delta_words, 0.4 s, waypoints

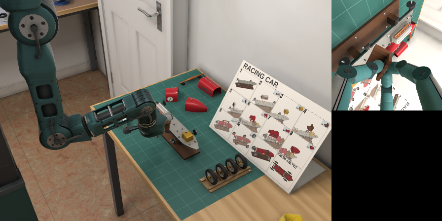R -26 854 1016, 29 56 77, 21 -83 52, 5, tips 0 -14 152, 8 4 151, -8 5 151. Base. Camera 997, -1 62 78, 100 2 0

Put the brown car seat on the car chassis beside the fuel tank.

R right 24 up 3 away 3 tipaway 5 cw 35 tipleft 20 close 5t500512494i497492497m502492497 B500500500
